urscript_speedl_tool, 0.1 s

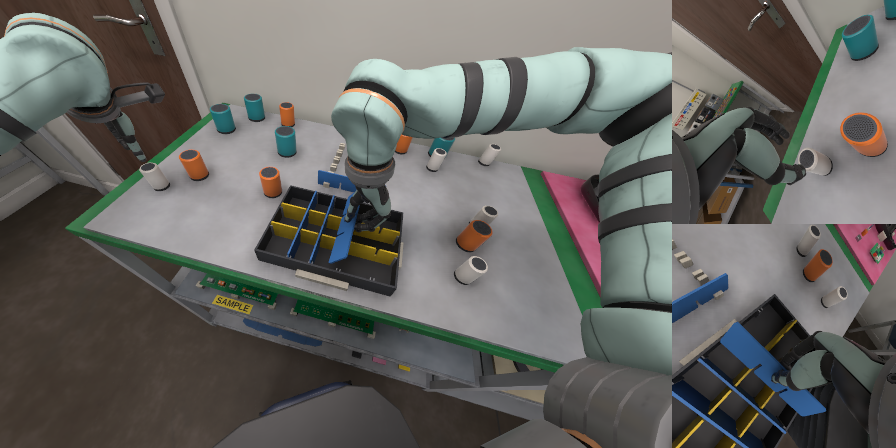R 53 317 254, -47 88 10, 85 48 -22, 0, tips 12 37 104, 17 46 105, 3 46 105. L -378 300 390, 0 100 0, 71 0 -70, 42, tips 12 -12 104, 18 -67 105, 4 -67 105. Base. Head -17 38. Camera 413, 6 80 60, 100 -8 0

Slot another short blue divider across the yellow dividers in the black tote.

speedl(in_tool([0.002, 0.025, 0.002, -0.16, 0.09, 0.00]), a=5) # right
rq_move(255) # right
set_thumb([0.000, 0.000, 0.000]) # right
set_index([0.000, 0.000, 0.000]) # right
set_middle([0.000, 0.000, 0.000]) # right
speedl(in_tool([0.000, 0.000, 0.000, 0.00, 0.00, 0.00]), a=5) # left
rq_move(122) # left
set_thumb([0.000, 0.000, 0.000]) # left
set_index([0.000, 0.000, 0.000]) # left
set_middle([0.000, 0.000, 0.000]) # left
set_base([0.000, 0.000, 0.00])
set_head([0.00, 0.00])
